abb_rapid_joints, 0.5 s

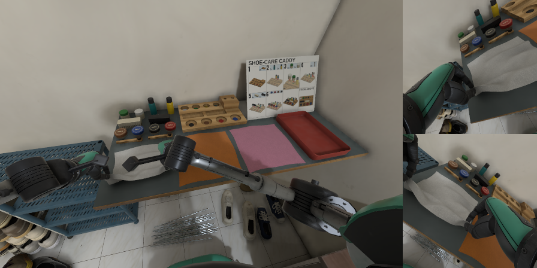R joints 34 21 -57 119 10 -88 58, 413 34 78, 5 12 -99, 99 14 7, 0, tips 15 40 123, 17 54 124, 6 45 63, -10 43 56, -22 41 51. L joints 38 76 -56 133 32 -63 75, 416 228 76, 6 -10 -99, -99 -12 -5, 0, tips 16 -41 123, 17 -55 123, 7 -44 63, -10 -43 56, -22 -42 51. Torso joints 344. Base. Head -12 42. Camera 98 -17 515, 70 -16 -70, -21 -98 1
T_ROB_R: MoveAbsJ [34.5,21.2,-57.5,119.4,9.6,-88.4,58.1], vmax, fine, tool0;
T_ROB_R: g_MoveTo 0.0;
T_ROB_R: Set_thumb [15.4,40.0,122.9];
T_ROB_R: Set_index [16.7,54.4,123.7];
T_ROB_R: Set_middle [6.4,44.8,62.9];
T_ROB_R: Set_ring [-10.0,43.3,55.9];
T_ROB_R: Set_little [-21.5,41.4,51.4];
T_ROB_L: MoveAbsJ [37.7,76.1,-56.2,133.3,31.9,-62.7,74.7], vmax, fine, tool0;
T_ROB_L: g_MoveTo 0.0;
T_ROB_L: Set_thumb [16.5,-40.6,122.6];
T_ROB_L: Set_index [16.6,-54.8,123.4];
T_ROB_L: Set_middle [6.6,-44.5,63.1];
T_ROB_L: Set_ring [-9.9,-43.0,56.1];
T_ROB_L: Set_little [-21.9,-42.2,51.2];
Set_torso [343.7];
Set_base [0.0,0.0,0.0];
Set_head [-12.1,41.9];

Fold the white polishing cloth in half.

T_ROB_R: MoveAbsJ [38.9,18.1,-56.4,121.9,8.7,-95.6,59.7], vmax, fine, tool0;
T_ROB_R: Set_thumb [16.5,53.0,117.9];
T_ROB_R: Set_index [18.7,42.5,118.8];
T_ROB_R: Set_middle [6.3,44.9,62.9];
T_ROB_R: Set_ring [-10.2,43.7,55.6];
T_ROB_R: Set_little [-21.1,41.4,51.4];
T_ROB_L: MoveAbsJ [41.0,79.9,-52.4,135.3,37.7,-60.9,70.3], vmax, fine, tool0;
T_ROB_L: Set_thumb [16.5,-51.5,118.6];
T_ROB_L: Set_index [18.6,-42.8,119.5];
T_ROB_L: Set_middle [6.6,-44.6,63.7];
T_ROB_L: Set_ring [-10.0,-43.2,55.8];
T_ROB_L: Set_little [-21.6,-42.2,51.2];
Set_base [0.0,-0.1,0.0];
Set_head [-12.2,41.9];
